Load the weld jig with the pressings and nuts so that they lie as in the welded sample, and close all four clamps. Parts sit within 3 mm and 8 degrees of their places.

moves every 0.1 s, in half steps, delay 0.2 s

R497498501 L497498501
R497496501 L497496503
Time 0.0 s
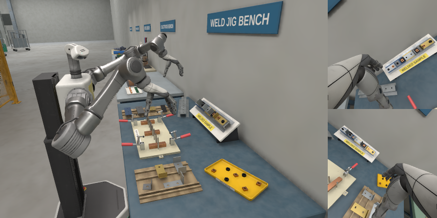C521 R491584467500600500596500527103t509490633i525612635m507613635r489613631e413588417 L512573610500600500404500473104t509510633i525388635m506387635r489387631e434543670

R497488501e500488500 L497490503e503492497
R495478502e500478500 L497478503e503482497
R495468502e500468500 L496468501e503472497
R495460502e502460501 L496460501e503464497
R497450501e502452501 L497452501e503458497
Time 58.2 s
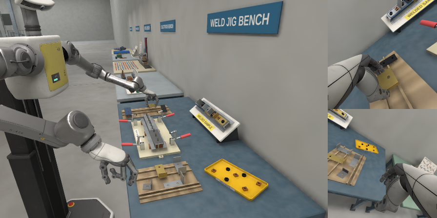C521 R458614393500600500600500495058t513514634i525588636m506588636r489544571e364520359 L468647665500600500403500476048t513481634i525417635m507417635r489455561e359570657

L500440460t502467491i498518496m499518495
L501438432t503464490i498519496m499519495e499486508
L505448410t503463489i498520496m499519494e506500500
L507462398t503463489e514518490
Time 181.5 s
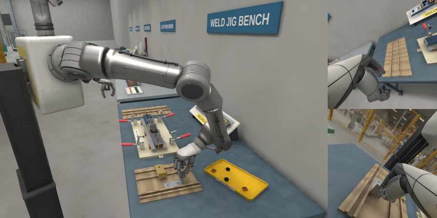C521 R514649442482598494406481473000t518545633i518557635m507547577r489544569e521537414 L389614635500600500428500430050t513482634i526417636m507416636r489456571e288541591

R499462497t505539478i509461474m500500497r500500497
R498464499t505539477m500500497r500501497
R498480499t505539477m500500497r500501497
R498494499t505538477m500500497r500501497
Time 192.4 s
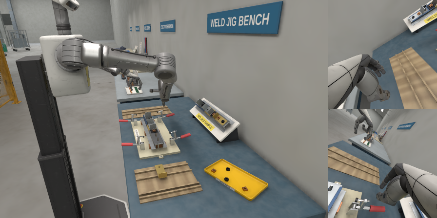C521 R496624609501597523508477597004t516536634i517566635m507547580r490543571e498539494 L438614681500600500409500458050t513482634i526417636m507416636r489456571e326541668

B514533472
B510524479
B506514487
hold
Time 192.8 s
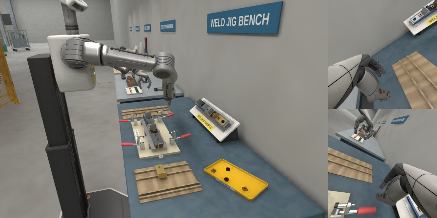C521 R506624613503597522518477596004t516536634i517566635m507547580r490543571e496539499 L455614691500600500406500467050t513482634i526417636m507416636r489456571e343541691

hold
hold
hold
R499500502
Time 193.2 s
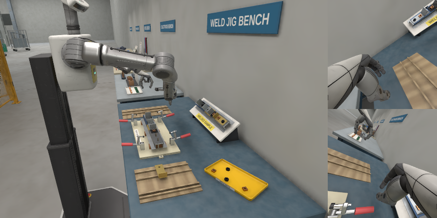C521 R507623612503597523519477595004t516536634i517566635m507547580r490543571e496539500 L457613691500600500405500469050t513482634i526417636m507416636r489456571e347541695

hold
hold
hold
R496488475500510500500t500498500i500502500
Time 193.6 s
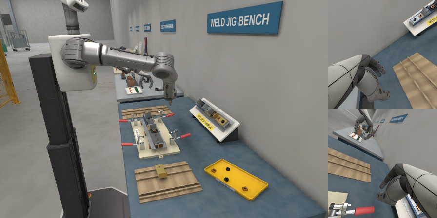C521 R507624613503597522519477596004t516536634i517566635m507547580r490543571e496539501 L457614692500600500405500469050t513482634i526417636m507416636r489456571e347541695

R494482453500520500500t499496500i499504500
R491488424498534499500
R489500402497544501500
R486506391497550503500e501494432
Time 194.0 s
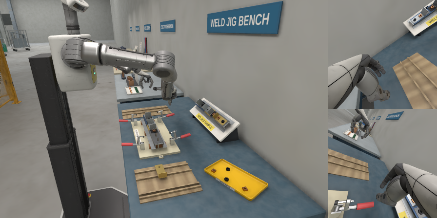C521 R507622607506597522529477593008t516533634i517568635m507547580r490543571e497536496 L457614692500600500405500469050t513482634i526417636m507416636r489456571e347541695

R488508387495552502500e498498442
R488510387495554502500e494506440
R488510387495554502500e490514439
R490510388495552502500e488516445
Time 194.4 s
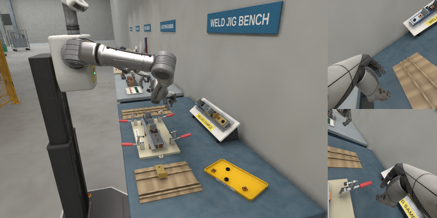C521 R505623584511598517560480577010t515532634i516569635m507547580r490543571e497536481 L457614691500600500405500469050t513482634i526417636m507416636r489456571e347541695

R490510388495552502500e486518450
R488512387497552503500e483522447
R488512387497552503500e481522446
R490510386497554503500e480520450
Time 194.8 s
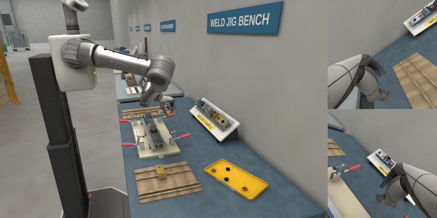C521 R502625561514599510585483549010t515532634i516569635m507547580r490543571e494539468 L457614692500600500405500469050t513482634i526417636m507416636r489456571e347541695

R490510388495554502500e480518450
R490512388497554503500e476518449
R490512388497552503500e474516448
R490510386497552503500e471512445
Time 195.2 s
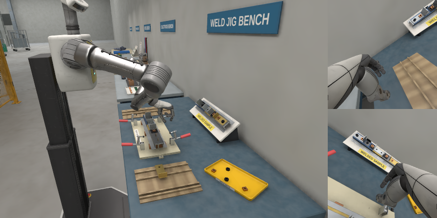C521 R500627537514599503598486514010t515532634i516569635m507547580r490543571e489543456 L457614692500600500405500469050t513482634i526417636m507416636r489456571e347541695

R490510386499554504500e469508444
R490510386499554504500e467504443
R492510387499554504500e467500445
R492510387499552504500e465496445
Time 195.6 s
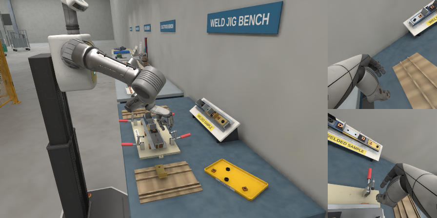C521 R498629514511599499596489476010t515532634i516569635m507547580r490543571e483545443 L457614692500600500405500469050t513482634i526417636m507416636r489456571e347541695

R490510386501552504500e462490446
R490512386501554503500e460488445
R492510387501554503500e460482447
R490510386501554503500e461476450
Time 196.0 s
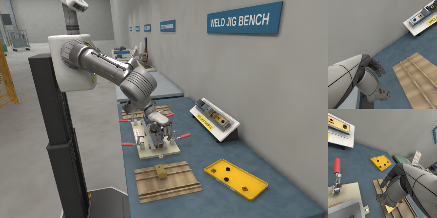C521 R496631490507600496581492442010t515532634i516569635m507547580r490543571e475544430 L457614691500600500405500469050t513482634i526417636m507416636r489456571e347541695

R490510386501552503500e461472454
R492512388501552503500e461472456
R491518390501550503500e466472464
R492524406501542503500e472482473
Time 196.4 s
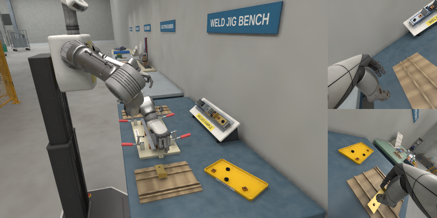C521 R494633467503600495553494416010t515532634i516569635m507547580r490543571e465539419 L457614691500600500405500469050t513482634i526417636m507416636r489456571e347541695

R493528425502534501500
R496528454500522500500
R496526477500510500500
R498516493500504500500
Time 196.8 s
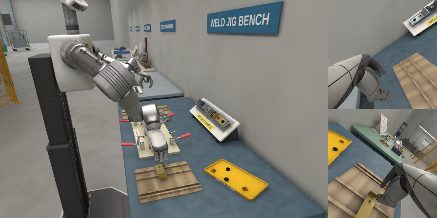C521 R493639449501600497527496404010t515532634i516569635m507547580r490543571e459535412 L457613691500600500405500469050t513482634i526417636m507416636r489456571e347541695

R499504497
hold
hold
hold
hold
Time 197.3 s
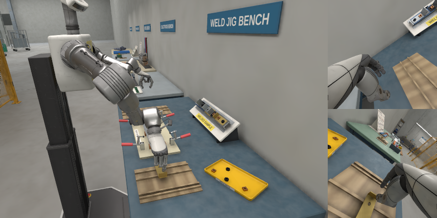C521 R493642447501600496524496403010t515532634i516569635m507547580r490543571e458537412 L457614691500600500405500469050t513482634i526417636m507416636r489456571e347541695

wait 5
R497500501
hold
R498500499
hold
hold
R498514499
R496528501
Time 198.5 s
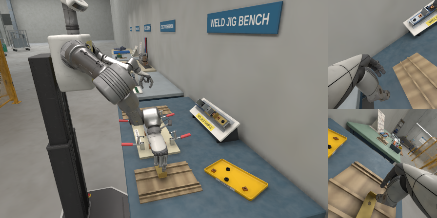C521 R493642447501600496524496403010t515532634i516569635m507547580r490543571e458537412 L457614691500600500405500469050t513482634i526417636m507416636r489456571e347541695

R496534501
R497534501e492538504
R498528499e485538499
R496520499e489528500
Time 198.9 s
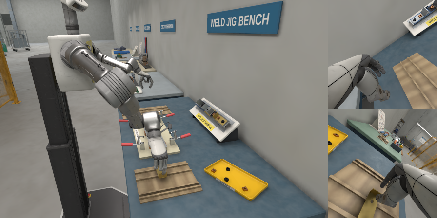C521 R493647448501600496524496403010t515532634i516569635m507547580r490543571e459541414 L457614691500600500405500469050t513482634i526417636m507416636r489456571e347541695

R496510499e497516503
hold
hold
Rt500501500i500500501
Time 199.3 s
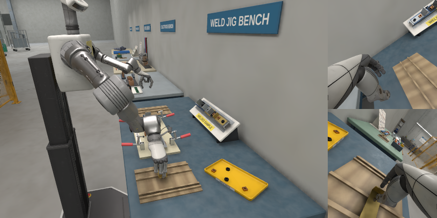C521 R492651448501600496524496403010t515532634i516569635m507547580r490543571e456547414 L457614691500600500405500469050t513482634i526417636m507416636r489456571e347541695

Rt501504500i501496500
hold
Rt501504500i501494500
Rt501503500i500496500
Rt501503500i500496500
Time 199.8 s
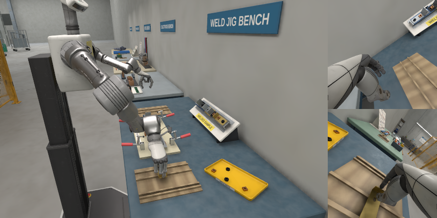C521 R492651448501600496524496403005t516535634i517566635m507547580r490543571e456547414 L457614691500600500405500469050t513482634i526417636m507416636r489456571e347541695

Rt500503500i500495500
Rt500503500
Rt500503500i500495500
Rt501503501i501495500
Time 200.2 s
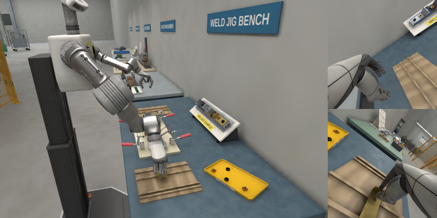C521 R492651448501600496524496403000t517539634i517561636m507547580r490543571e456547414 L457614691500600500405500469050t513482634i526417636m507416636r489456571e347541695

Rt500503501i500498500
Rt501504500i500500499
Rt501509497i502489497m500500499
Rt502524489i505473488m500500497r500500497
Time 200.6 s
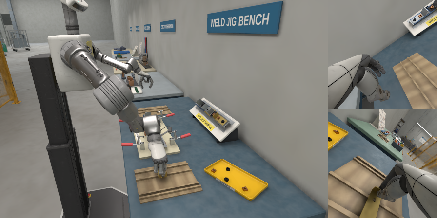C521 R492651448501600496524496403000t517541635i518558636m507547580r490543571e456547414 L457614691500600500405500469050t513482634i526417636m507416636r489456571e347541695

Rt505537479i509459476m500500496
Rt505541476i509458472r500500497
Rt506542476i509458473m500500497r500500497
R498490499t506542475m500500497r500500497
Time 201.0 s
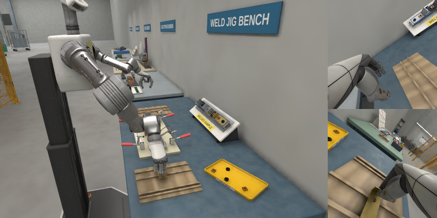C521 R492651448501600496524496403000t517543634i518555635m507547577r490543568e456547414 L457614691500600500405500469050t513482634i526417636m507416636r489456571e347541695

R498478499t506541476m500500497r500500497
R499466497t506540476i510457472m500500497r500501497
R498462499t505540477m500500497r500501497
R500472500t506540477m500500497r500501497
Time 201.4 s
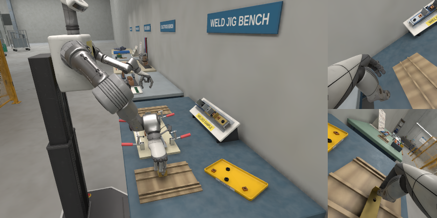C521 R492649447501600496524496403000t517544634i518556636m507547573r490544565e456546413 L457614691500600500405500469050t513482634i526417636m507416636r489456571e347541695

R500488500t506540477m500500497
Rt506540476m500501497r500501498
Rt506540476
R498498499500498500500t506540477r499502499
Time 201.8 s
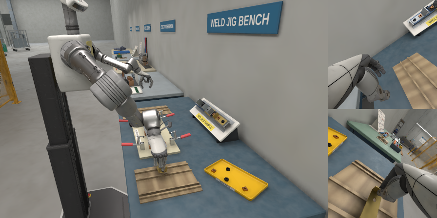C521 R492644448501600496524496403000t517544634i518556636m507547570r489545562e455542412 L457614691500600500405500469050t513482634i526417636m507416636r489456571e347541695

R501496504500492500500t506540477m500501499
R504494512500482500500t505540477
R510490525500468500500t505540477
R512488536500456500500t505540477e508492503
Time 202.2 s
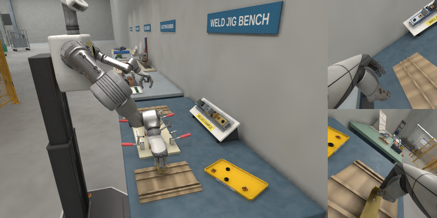C521 R493644448501600496528496404000t517544634i518556636m507549568r489547560e455542412 L457614691500600500405500469050t513482634i526417636m507416636r489456571e347541695

R513486545500446500500t505540477e508490503
R514486550502442501500t505540477e504490501
R514484554503440499500t505540477e504490501
R512484555503438499500t505540477e504488501
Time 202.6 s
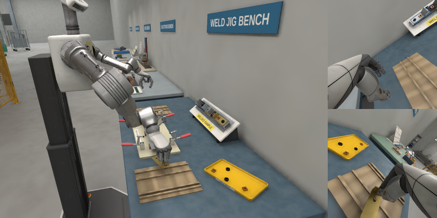C521 R496642456502600496558496419000t517544634i518556636m507549567r489547560e457541412 L457614691500600500405500469050t513482634i526417636m507416636r489456571e347541695

R509484557501438498500t505540477
R509484558501438498500t505540477
R503486561502440501500t505540477
R501484562502440501500t505540477e506482500
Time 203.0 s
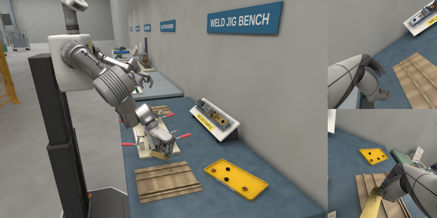C521 R499639468504600497587495451000t517544634i518556636m507549567r489547560e457539412 L457614691500600500405500469050t513482634i526417636m507416636r489456571e347541695

R499484561502438501500t505540477e506480500
R499484561503438499500t505540477e508482503
R495484562503440499500t505540477e511482506
R492484563502440501500t505540477
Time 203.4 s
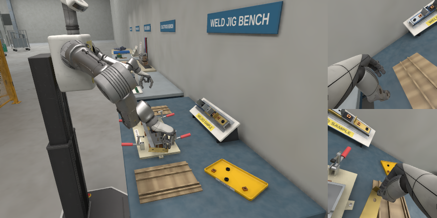C521 R500636482504600498600496494000t517544634i518556636m507549567r489547560e459536413 L457614691500600500405500469050t513482634i526417636m507416636r489456571e347541695

R490484562502438501500t505540477
R486484561504438501500t505540477
R483484560504438501500t505540477
R481484559502438501500t505540477
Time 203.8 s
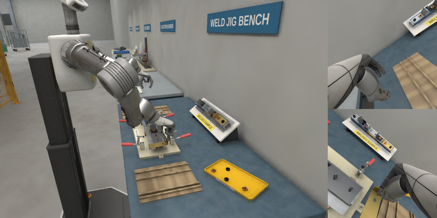C521 R498633495505600501593495537000t517544634i518556636m507549567r489547560e461533414 L457614691500600500405500469050t513482634i526417636m507416636r489456571e347541695

R480486556502440501500t505540477e530478524
R478484556501440503500t505540477e533476527
R475486552501438503500t505540477e532480529
R473486552501438503500t505540477e538480537
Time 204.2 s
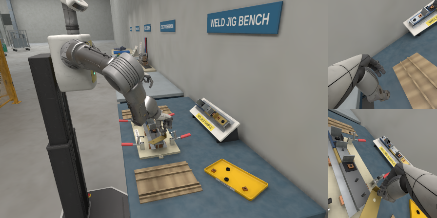C521 R495631508504600503568495573000t517544634i518556636m507549567r489547560e465530417 L457614691500600500405500469050t513482634i526417636m507416636r489456571e347541695

R472488547502440501500t505540477e542476543
R472488547502440501500t505540477e544476548
R470494542499440502500t505540477e545480552
R470496540499440502500t505540477
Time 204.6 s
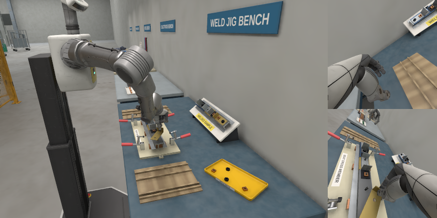C521 R489628519503600505529495595000t517544634i518556636m507549567r489547560e473526424 L457614691500600500405500469050t513482634i526417636m507416636r489456571e347541695

R473500533499446502500t505540477
R478506526499456502500t505540477
R484514515499470502500t505540477
R490516509501482503500t505540477
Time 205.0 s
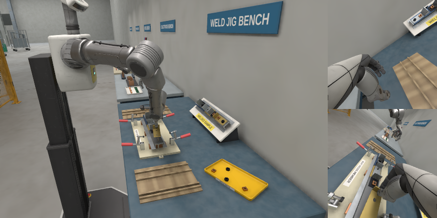C521 R484628527500600505489495599000t517544634i518556636m507549567r489547560e481522434 L457614692500600500405500469050t513482634i526417636m507416636r489456571e347541695

R495510502t505540477
R496504499500498500500t505540477
Rt505540477
R498498499t505540477
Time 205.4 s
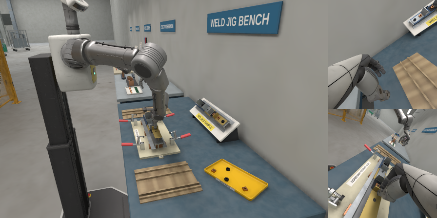C521 R482631529499600505478494597000t517544634i518556636m507549567r489547560e484525439 L457614691500600500405500469050t513482634i526417636m507416636r489456571e347541695

Rt505540477
Rt505540477
Rt505540477
Rt505540477
Rt505540477
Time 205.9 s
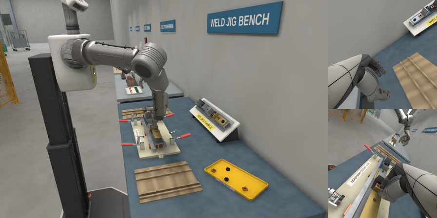C521 R482631529499600505477495597000t517544634i518556636m507549567r489547560e484525440 L457614691500600500405500469050t513482634i526417636m507416636r489456571e347541695

Rt505540477
Rt505540477
Rt505540477
Rt505540477
R499502497t505540477
R499508497498500499500t505540477
R499510497t505540477
R499510497t505540477
R499510497t505540477
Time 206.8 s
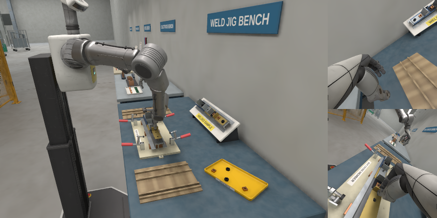C521 R482633529499600505477495597000t517544634i518556636m507549567r489547560e485525440 L457614691500600500405500469050t513482634i526417636m507416636r489456571e347541695

R499510497t505540477
R497510497t505540477
R497510497t505540477
R498510499t505540477
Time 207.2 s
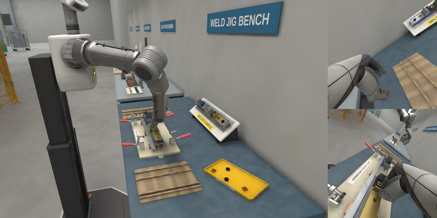C521 R482635529499600504477495597000t517544634i518556636m507549567r489547560e485527440 L457614691500600500405500469050t513482634i526417636m507416636r489456571e347541695

R498508499t505540477
R499508497t505540477
Rt505540477
Rt505540477
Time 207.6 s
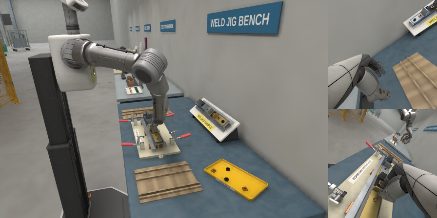C521 R482637529499600504477495597000t517544634i518556636m507549567r489547560e485529441 L457614692500600500405500469050t513482634i526417636m507416636r489456571e347541695

Rt505540477
Rt505540477
Rt502526489i506472486
R498498499t500505499i501495499
R497498501t500500499i500501500
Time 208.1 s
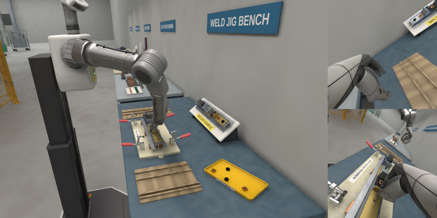C521 R482638529499600504477495597000t517544634i518556636m507549567r489547560e484530440 L457614691500600500405500469050t513482634i526417636m507416636r489456571e347541695

Rt500500499
R497500501t500500499i500501500
hold
R498492499t500498500i500504500
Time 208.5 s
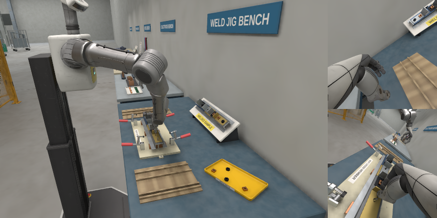C521 R482638529499600504477496597000t517541634i518558636m507549567r489547560e485530441 L457614691500600500405500469050t513482634i526417636m507416636r489456571e347541695

R499478497t499494500i499508500m500500502r500498504
R499464497t499493500m500498508r500499505
R496450499t499496500i499504500m500499505r500499506
R496446499t500501500m500499507r501499506
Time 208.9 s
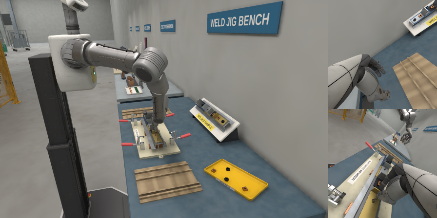C521 R482635530499600504478496597002t516537634i517563636m507549569r489546562e485528441 L457614691500600500405500469050t513482634i526417636m507416636r489456571e347541695

R498450499m500500506r501499505
R499462497r500498504
R499480497r500499502
Rm500500501
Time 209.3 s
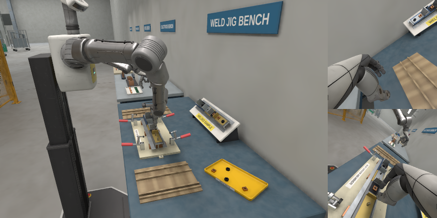C521 R482625530500600504478496597004t516536634i517565636m507547578r489544570e485519440 L457614692500600500405500469050t513482634i526417636m507416636r489456571e347541695

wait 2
Rt500499500i500501500
Rt498492502i499511502
Rt496476503i499528502
Rt494463500i499539499
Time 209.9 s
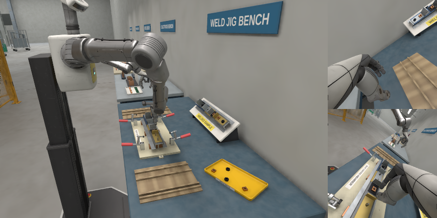C521 R482624530499600504478496597003t516536634i517565636m507547580r489543571e485516440 L457614691500600500405500469050t513482634i526417636m507416636r489456571e347541695

Rt494463497i500535496
hold
hold
hold
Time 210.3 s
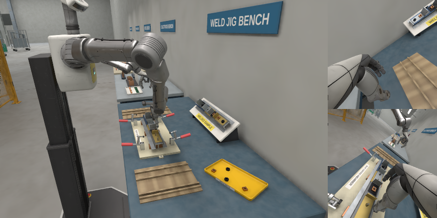C521 R482624530499600504477496597058t510501636i516604636m507547580r489543571e485516440 L457614692500600500405500469050t513482634i526417636m507416636r489456571e347541695

hold
R510502489500508500500t500502500i500495501
R528506476500516500500t501506500i500491501
R549512460500528500500t501509500i500488501
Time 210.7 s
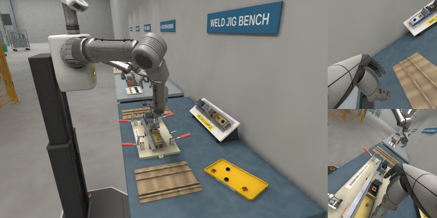C521 R482624530499600504477496597073t509490633i516612634m507547580r489543571e485516440 L457614692500600500405500469050t513482634i526417636m507416636r489456571e347541695

R563516449500538500500t501510500i500489500
R575520440500544500500t501510501i500490498
R581520436498548499500t502510498i500490494
R585522435499550497500t502511494i500490491
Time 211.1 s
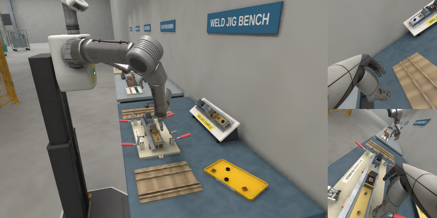C521 R491626523499600504496496600057t510500634i516599635m507547580r489543571e480519433 L457614692500600500405500469050t513482634i526417636m507416636r489456571e347541695

R585522435499550497500t502510491i500490491
R583522435498550499500t503510490i501490494
R585520435498550499500t502509494i501490498
R585520437499550497500t502509497i501490499
